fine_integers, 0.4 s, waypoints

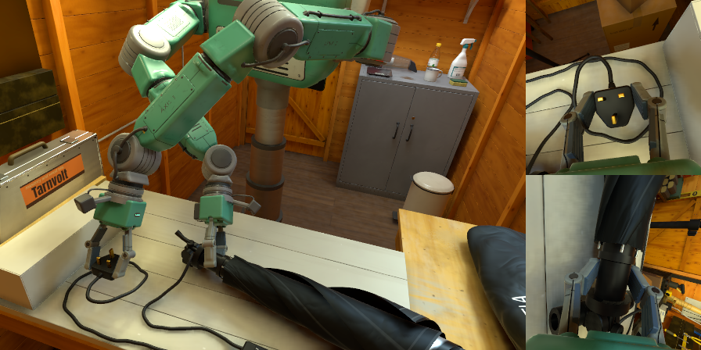R 543 213 45, 61 47 -64, 68 10 72, 37. L 695 75 69, 55 16 -82, 28 -96 0, 47. Base. Camera 944 545 561, -74 -44 -50, -55 83 8
54346,21251,4460,15579,21381,11862,3684,69459,7528,6854,-28894,-4053,-9110,4683,0,0,0

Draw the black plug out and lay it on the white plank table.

54240,21212,4522,15650,21386,11893,2729,68439,11945,14749,-29514,-1976,-9333,3729,29,-17,-8
